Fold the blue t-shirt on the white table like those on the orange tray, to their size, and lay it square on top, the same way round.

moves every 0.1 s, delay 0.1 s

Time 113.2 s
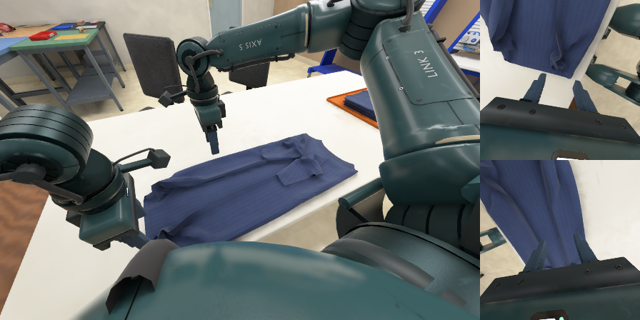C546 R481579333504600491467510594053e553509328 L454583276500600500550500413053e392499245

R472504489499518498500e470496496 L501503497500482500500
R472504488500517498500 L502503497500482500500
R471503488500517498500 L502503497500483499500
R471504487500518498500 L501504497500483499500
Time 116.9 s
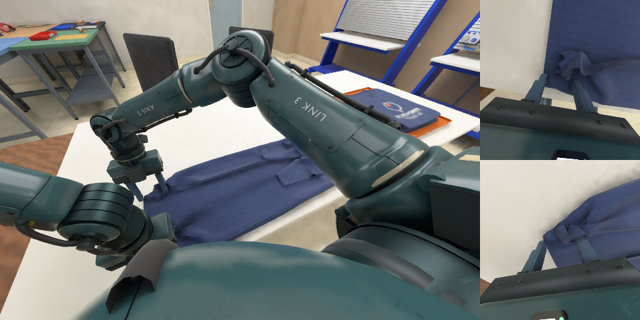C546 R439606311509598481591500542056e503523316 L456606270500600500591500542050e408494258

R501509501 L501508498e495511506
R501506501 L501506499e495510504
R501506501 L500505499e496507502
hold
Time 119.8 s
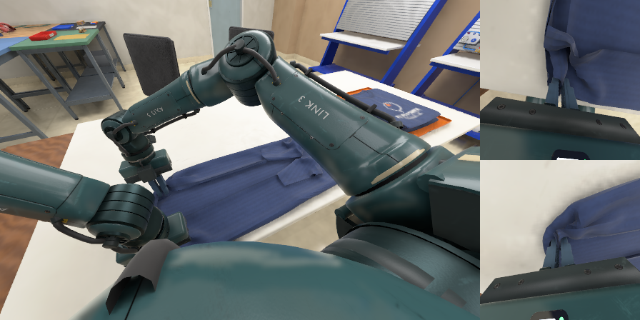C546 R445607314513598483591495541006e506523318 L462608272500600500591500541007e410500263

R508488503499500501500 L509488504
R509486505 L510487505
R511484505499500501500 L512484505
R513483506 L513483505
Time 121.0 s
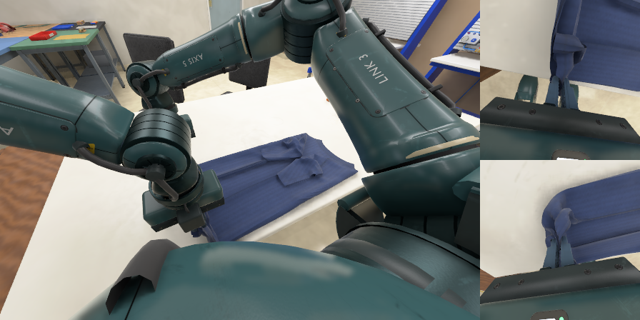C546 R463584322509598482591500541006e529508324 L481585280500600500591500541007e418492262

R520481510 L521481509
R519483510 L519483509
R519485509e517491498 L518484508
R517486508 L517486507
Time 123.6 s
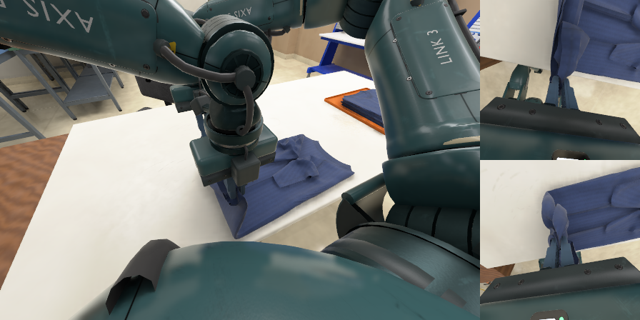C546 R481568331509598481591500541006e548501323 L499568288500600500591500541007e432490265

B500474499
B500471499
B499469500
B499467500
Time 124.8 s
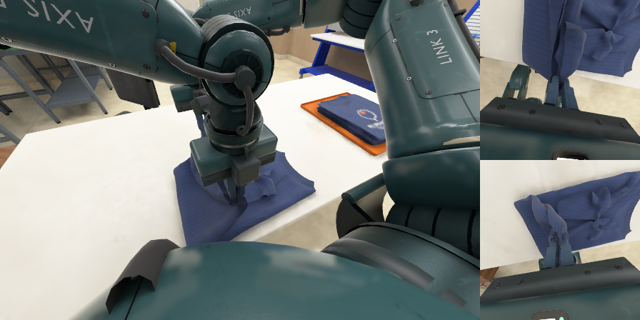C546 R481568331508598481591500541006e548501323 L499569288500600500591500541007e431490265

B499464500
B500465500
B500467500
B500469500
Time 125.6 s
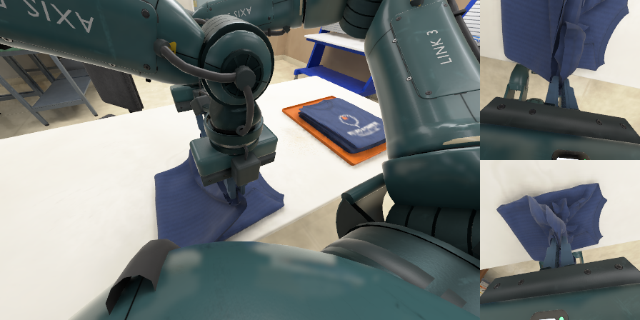C546 R481568331508598481591500541006e548501323 L499569288500600500591500541007e431490265

B500484500
B500487500
B500491500
B500495500
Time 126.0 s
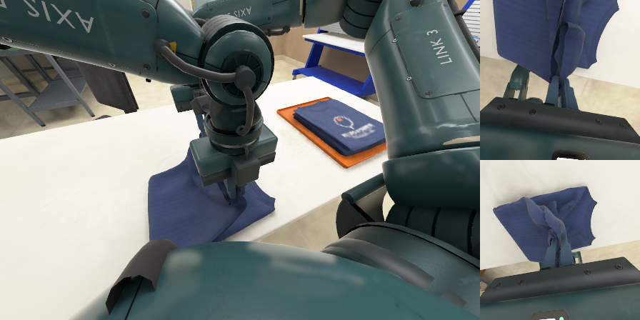C546 R481568331508598481591500541006e548501323 L499569288500600500591500541007e431490265

hold
hold
hold
hold
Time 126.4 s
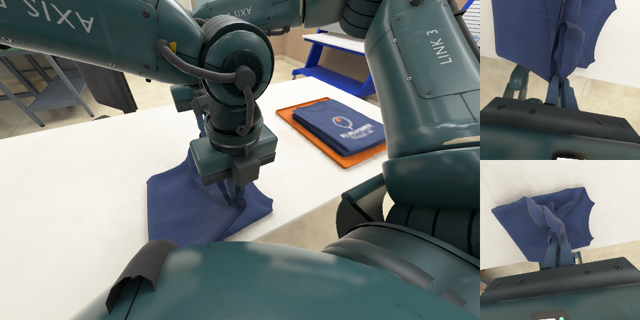C546 R481568331508598481591500541006e548501323 L499569288500600500591500541007e432490265

hold
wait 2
R503505502 L503505502
R506511503500499500500 L506511503500499500500
R509517505 L509517505
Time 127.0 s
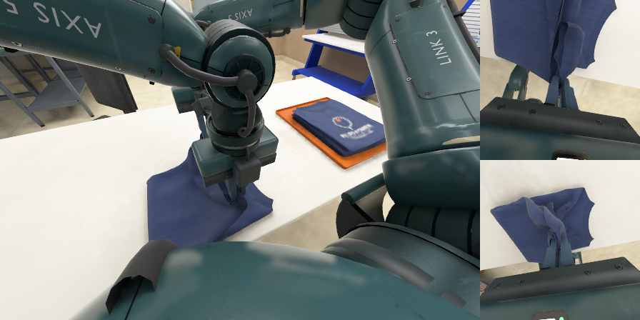C546 R482570332509598481591500542006e548501324 L500570289500600500591500541007e432490266

R510519506 L510520506
R511522507 L510522506
R510524507 L511524506
R509526507 L510526506
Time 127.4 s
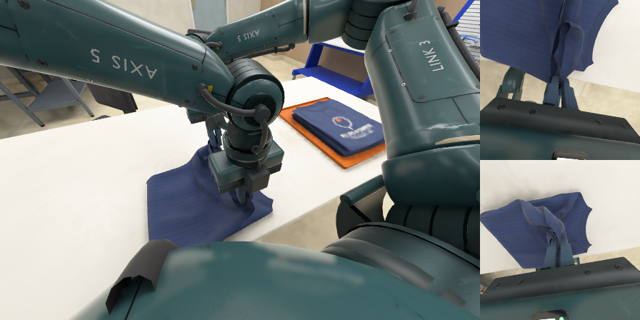C546 R486578334509598481591500542006e551505326 L504579291500600500591500542007e437494270

R509527507 L510527506
R508526506 L508526505
R506524505 L506525504
R504522504 L505523504
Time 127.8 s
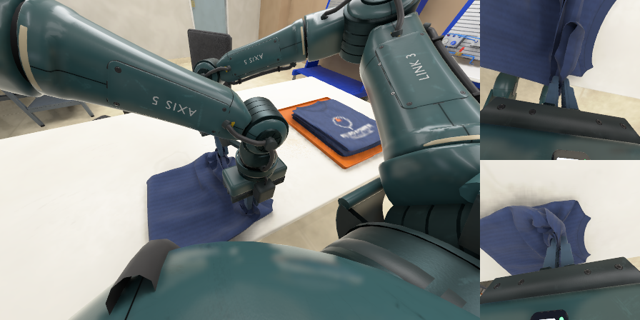C546 R490590337509598481591500542006e553510328 L508590293500600499591500542007e444499274

R502521503 L504521503
R501517503 L502518502
R501514502 L501515501e502511506
R501512501e500510503 L501511501e498512506
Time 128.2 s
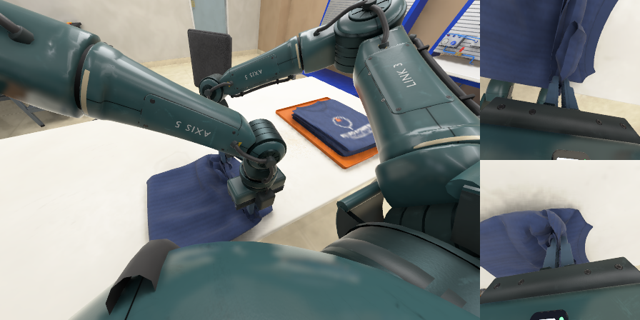C546 R491598338509598481591500542006e552514330 L509599294500600500591500542007e447504277

R500509500e502511503 L500509500e498511505
R500504500 L500505500e498506503
R500501500 Le499502501
L500500500
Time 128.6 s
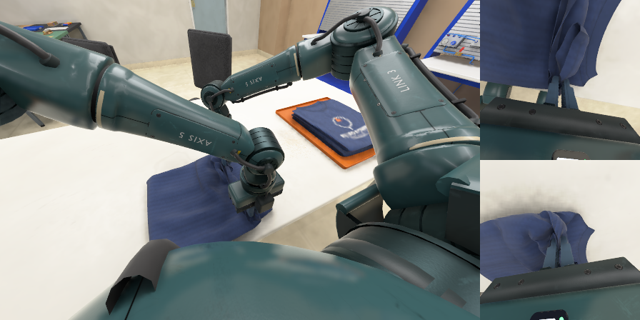C546 R491601338509598481591500542006e553518331 L509602294500600500591500542007e447509279

hold
hold
R503500501500500500515 L503500501500500500513e500504502
R506500503500500500529 L506500503500500500527e501507503
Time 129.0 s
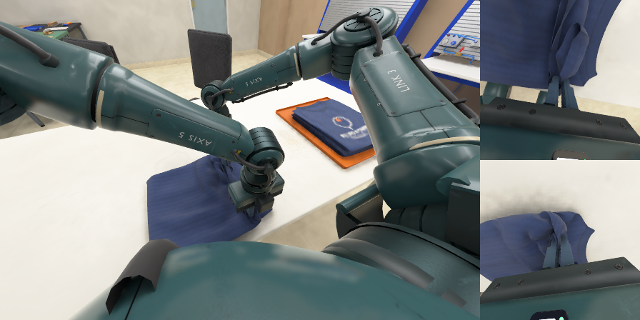C546 R491601338509598481591500542007e553518331 L510602295500600500591500542007e447509279

R507500504 L507500503e504505502
R507500504500500500527 L507500503500500500527e505505502
R508500503 L508500503e504507503
R508500503500500500521 L507500504500500500521e503509503
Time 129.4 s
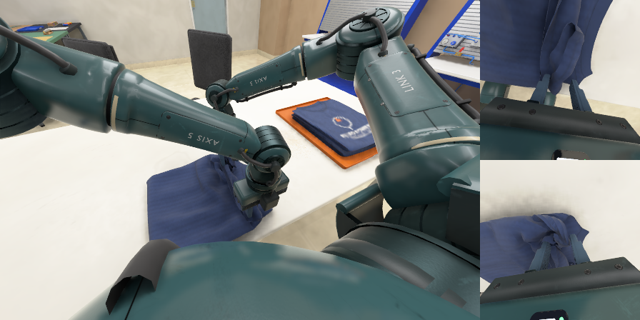C546 R494601340509598481591500542043e555518331 L513602296500600500591500542044e448511280

R507500504 L506500504e502509503
R506499503 L506500503e501509503
R503495502 L504495501e499505502
R501490501 L501490500e495502501
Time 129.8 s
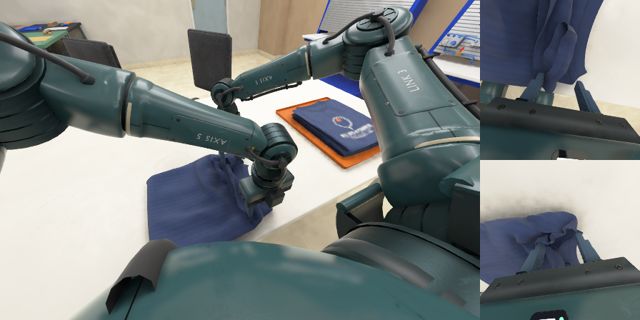C546 R497601341508598481591500542060e558518330 L515602297500600500591500542060e449515281

R499485500 L499485500
R498482500 L499482499
R497480500500500500503 L498479499
R495478500500500500504 L496477498500499500503
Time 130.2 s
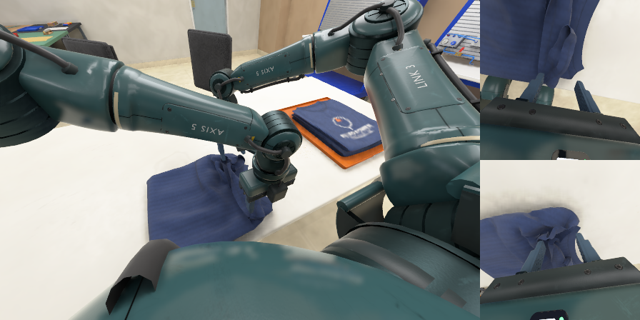C546 R497594341508598481591500542061e559515330 L515595297500600500591500542060e447514281

R489475497 L491475495
R481473494501500500500 L484473492500500500500
R473476491502500500500 L476475489500500500503
R467480489502500501504 L470479486500500500504
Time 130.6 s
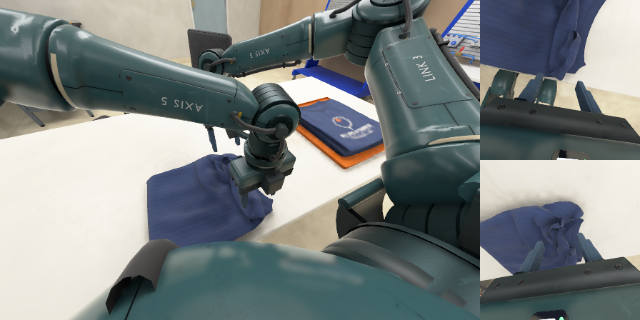C546 R490583340508598483591500542064e556511328 L510584294500600500591500542066e441508278

R465487489503500501500 L468487485
R465492489503500502500 L469492486
R467496488503500502500 L470496486
R468498489503500502500 L472497487500500500503
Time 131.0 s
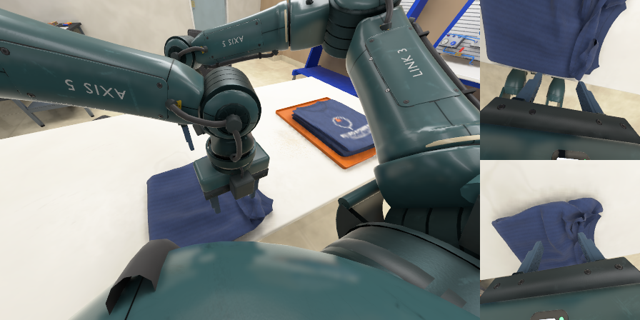C546 R476578335506599487591500542068e545508327 L496578288500600500591499543067e428502273

R472499491503500501500 L475499488
R477499493502500501503e480497494 L480500491
R487500496 L489500495
R496500498
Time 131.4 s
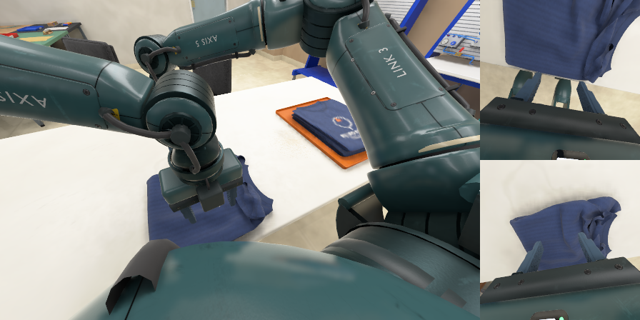C546 R464577331505599490591499542071e535507325 L487578284501600501590499543070e417501268

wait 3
L500500500
hold
hold
R491501497501500501500 L491501495
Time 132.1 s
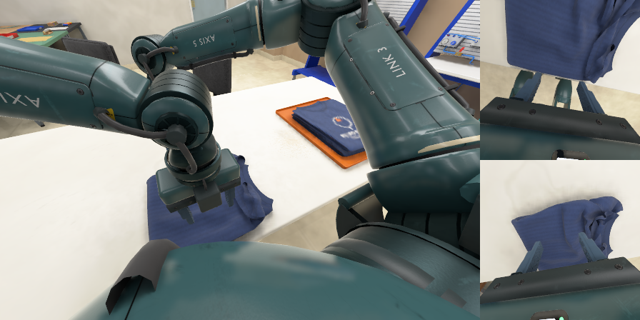C546 R464577331505599490591500542071e534507325 L486578284500600500591499542070e416501268

R482503493502500501497 L482503491500500500497
R474505489502500501500 L474505487500500500500
R470507487503500501500 L470507485499500501495
R469509487503500501500 L469509483
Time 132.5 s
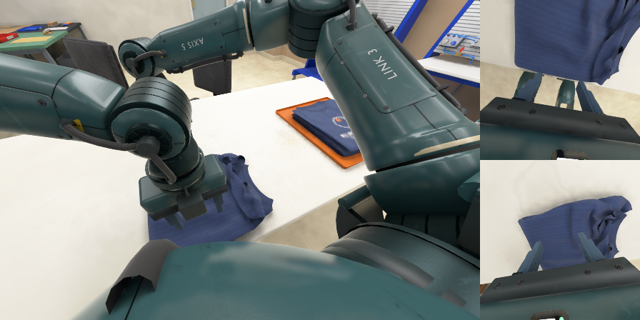C546 R457578329504600492591500542068e528507323 L480579280500600500591499542067e410501264

R469511487503500502495 L469511483500500500500
R472513489502500502500 L471513485
R475515491502500501500 L474515487500500500496
R480517492502500501500 L478517489
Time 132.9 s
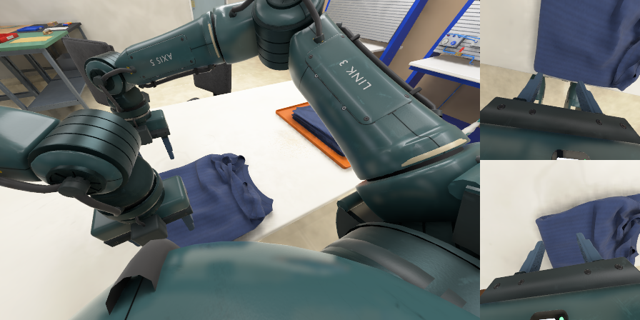C546 R444583323502600496591500542063e516510320 L467583273501600500591499542065e397504256

R483519493502500501496 L481519490500500501500
R486519495502500501500 L485520492
R489519496 L488519493500500500497
R493516498501500501500 L492516495
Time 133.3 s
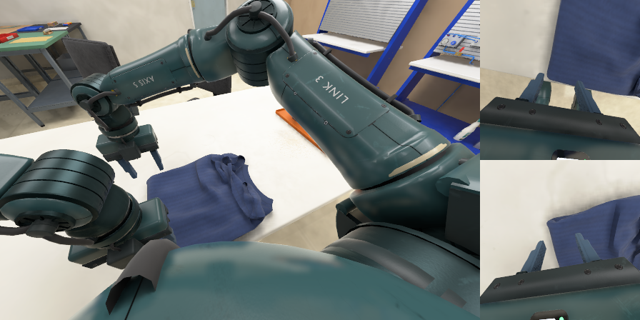C546 R437591320501600499591499542059e508516317 L458591269500600500591500542061e390509252

R496513499 L495513498e499504501
R499507499 L498507499
R500503500
hold
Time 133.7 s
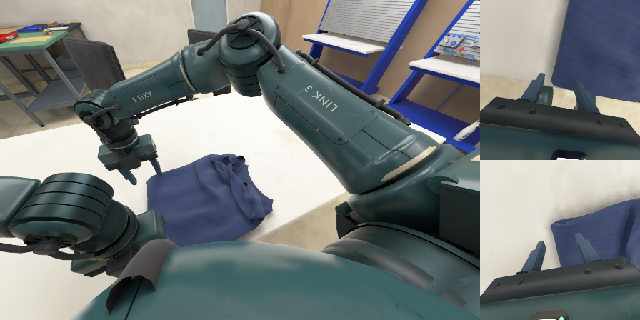C546 R434597320500600500591500542059e506519316 L456597267501600500591500542058e389512251

L500500500
R500500500
R500502500 L500503500
R500505500501500499497 L501505500
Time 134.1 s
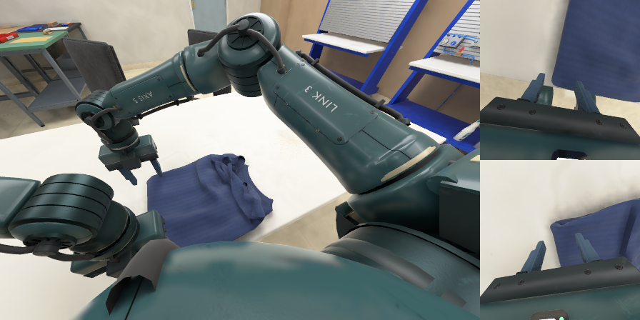C546 R435597320500600500591500542059e506519316 L456597267501600500591500542058e389512251

R501507500 L501507500501500499500
R501509500501500498500 L501509500501500498497
R501511501501500498500 L501511500501500498500
R501512500501500498500 L501512500501500498497
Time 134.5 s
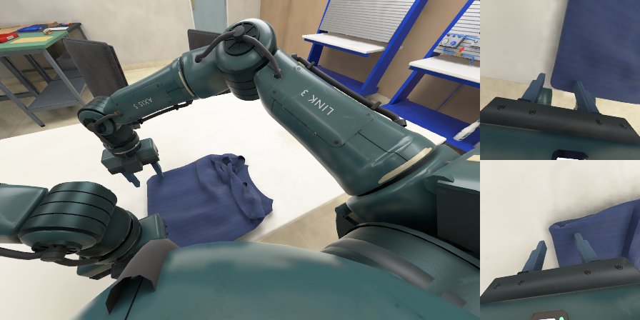C546 R435600320502600501591497542056e505520316 L456601267502600501591498542055e388514252

R501512500501500498500 L501512499501500498500
R501511501501500497497 L501511499501500498500
R501510501 L501510500501500498500
R501510500501500498500 L501510500501500498500
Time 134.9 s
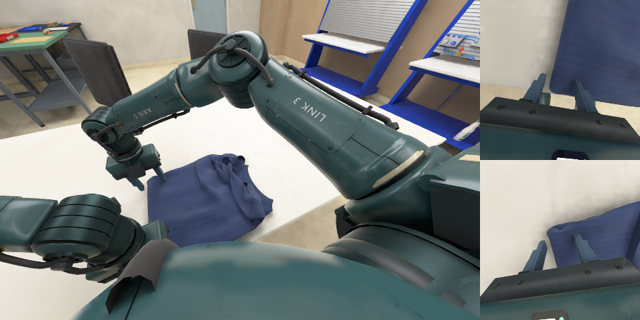C546 R435605320506600503590493542053e502523315 L457606267505600502590494542053e387518253

R501508500 L500509500501500498500
R500506500501500499500 L500506500
R500504501 L500504500
L500504500500500500500
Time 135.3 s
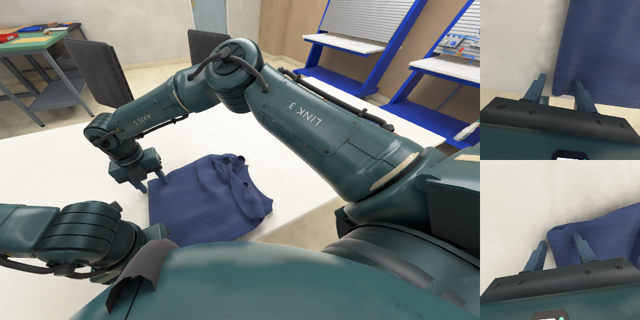C546 R435608320508600504590491542053e501525314 L457608267508600504590491542053e386521253

hold
hold
R501502501500500500493 L501503500499500501492
R503502501500500500486 L502503501499500501485
